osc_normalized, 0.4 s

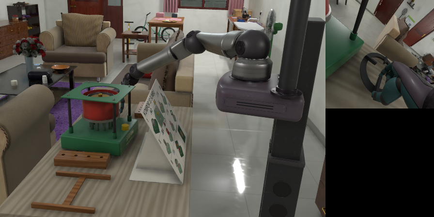R 718 -286 54, 0 -1 -100, 99 13 0, 29, tips 15 17 124, 14 77 126, 6 44 64, -10 41 57, -22 41 52. Base. Camera -3 1185 666, 28 -89 -35, -95 -31 3

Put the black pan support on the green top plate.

[0.010, 0.046, 0.611, 0.005, -0.008, -0.068, 0.70, -0.004, -0.006, 0.005, 0.000, 0.000, 0.000, 0.000, 0.006, -0.005, -0.006, 0.006, -0.005, 0.000, 0.000, 0.000, 0.000, 0.000, 0.000]
